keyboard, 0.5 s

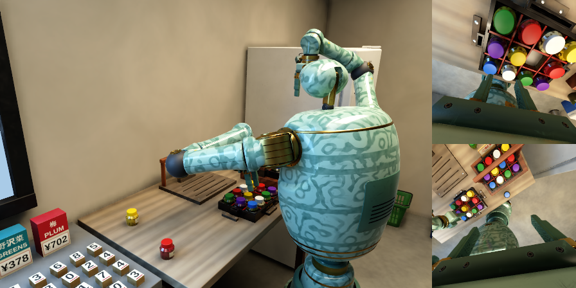R 388 190 1314, 0 100 0, 84 0 54, 110. L 152 528 1106, 23 96 -13, 49 0 87, 46. Base. Camera 642, 0 31 95, 100 -1 0

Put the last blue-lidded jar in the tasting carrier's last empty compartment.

B -2 25 -10.0
